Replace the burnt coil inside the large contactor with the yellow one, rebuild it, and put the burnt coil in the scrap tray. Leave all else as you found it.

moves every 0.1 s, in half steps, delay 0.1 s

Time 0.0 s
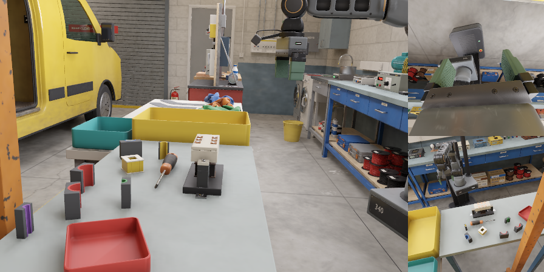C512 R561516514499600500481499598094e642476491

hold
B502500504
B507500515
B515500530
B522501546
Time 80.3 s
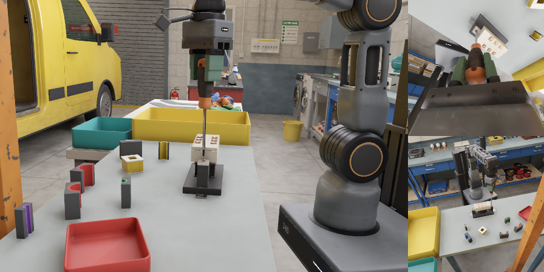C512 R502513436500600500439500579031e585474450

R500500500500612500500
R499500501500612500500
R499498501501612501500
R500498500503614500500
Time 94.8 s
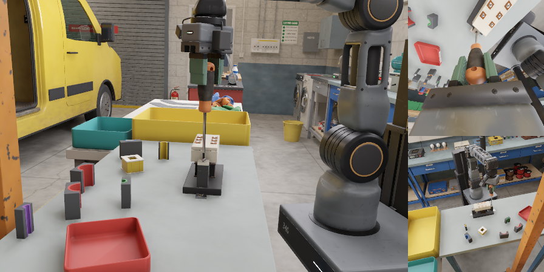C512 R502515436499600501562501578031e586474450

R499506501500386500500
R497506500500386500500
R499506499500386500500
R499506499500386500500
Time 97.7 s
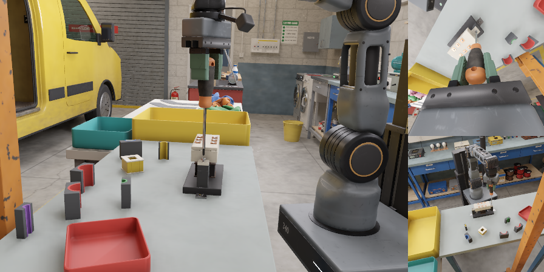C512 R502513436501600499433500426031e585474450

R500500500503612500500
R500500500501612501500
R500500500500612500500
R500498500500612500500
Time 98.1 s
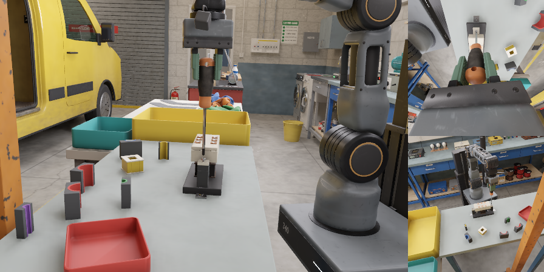C512 R502513436500600499400500509031e585474450

R500498500501614499500
R500500500501614499500
R500500500500612500500
R500500500500612500500
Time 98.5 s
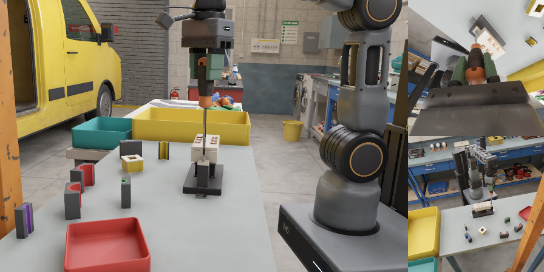C512 R502513436500600499431500573031e585474450

R500498500500612500500
R499500501501612499500
R499500501503614500500
R500500500501612501500
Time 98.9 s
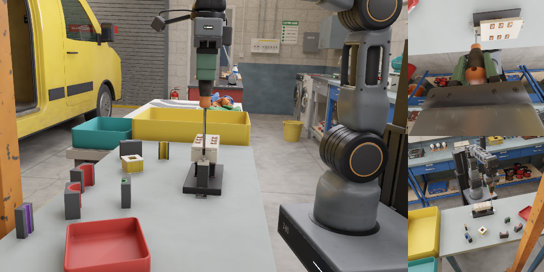C512 R502513436499600500507500600031e586474450

R500500500500612500500
R501498501500614500500
R500498500500614500500
R500500500500610500500
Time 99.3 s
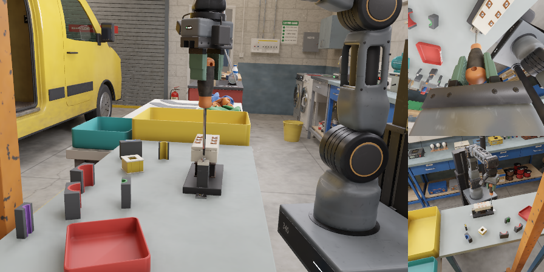C512 R502513436499600501579500562031e585474450

R500500500501604499500
R500500500501590499500
R500500500501556501500
R500500500500522500500
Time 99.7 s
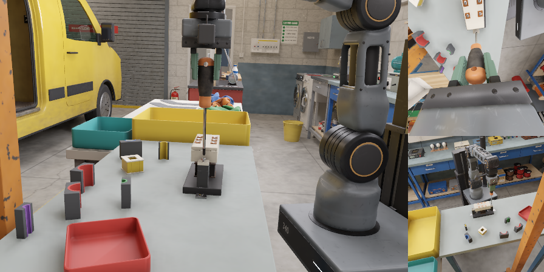C512 R502513436500600501600500492031e585474449

R500500500500504500500
R500500500
hold
R501510501
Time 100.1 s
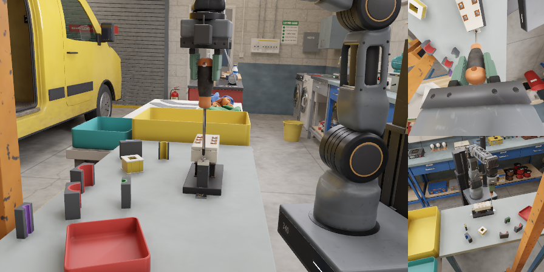C512 R502513436500600501598500482031e585474449

R503520500500494500500
R500516500500462500500
R500506500500426500500
R499506499499402499500
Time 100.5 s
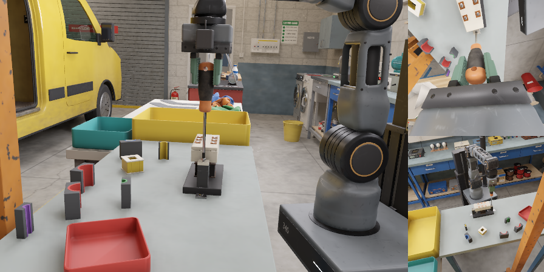C512 R503515436499600501600501493031e586474450

R500506500500392500500
R500504500500388500500
R497504500499386499500
R497504500499386499500
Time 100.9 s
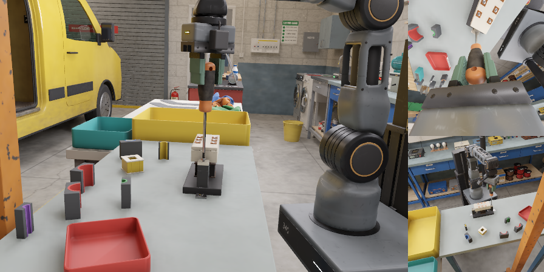C512 R503515436498600501577501563031e586474450

R500506500500384500500
R500504500500384500500
R499504499500386500500
R497504500500388500500
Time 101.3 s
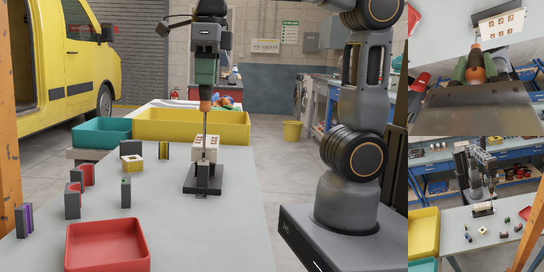C512 R502515436498600500505500600031e586474450

R500506500500386500500
R500504500500386500500
R500504500500386500500
R500504500500386500500
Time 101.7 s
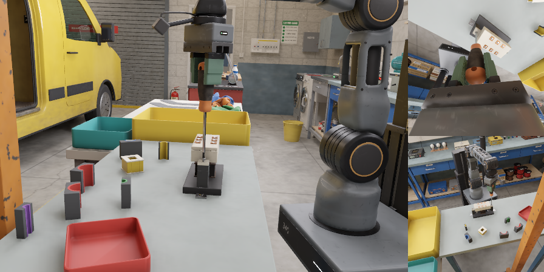C512 R502515436499600499430500572031e586474450

R500504500499386499500
R497504500499386499500
R500504500500386500500
R500504500500386500500
